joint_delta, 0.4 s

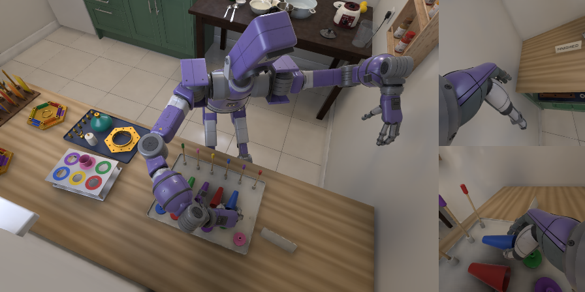R joints 114 39 -84 68 132 -73 -29, 552 -97 52, -54 29 -79, 48 87 -1, 34, tips 15 21 124, 24 69 126, 7 71 125, -10 42 56. L joints 136 91 -54 107 93 -98 16, 413 440 301, 0 0 -100, -100 0 0, 96, tips 15 12 123, 21 -106 124, 4 -106 125, -13 -107 122. Torso joints 266. Base. Camera 844 -236 944, -55 13 -83, 15 99 5

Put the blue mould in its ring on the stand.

R612561498605475481644485t500514497i499494499m499493498r500500500 L500500500501500500500500 B500500500
